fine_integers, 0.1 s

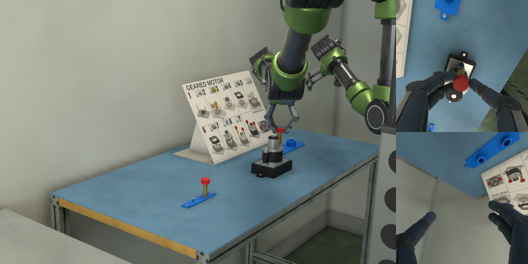R 410 -500 262, 56 -47 -68, 60 80 -7, 89, tips 0 -54 145, 12 53 147, -12 53 147. L 423 -244 141, 0 0 -100, -96 -27 0, 20, tips 0 19 144, 12 -18 146, -12 -18 146. Base. Camera -541 1368 646, 61 -74 -27, -77 -64 1
41032,-49955,26228,7071,22438,-3980,8950,0,-5373,14545,1152,5256,14669,-1151,5316,14688,42327,-24390,14098,25064,-18930,-59,2012,0,1939,14431,1152,-1779,14605,-1152,-1787,14567,0,0,0

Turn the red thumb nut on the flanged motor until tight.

41046,-49951,26234,7071,22437,-3983,8988,0,-5384,14534,1152,5260,14658,-1151,5350,14676,42366,-24367,14113,26019,-17597,-80,1958,0,1875,14417,1151,-1658,14580,-1151,-1705,14550,6,3,-2
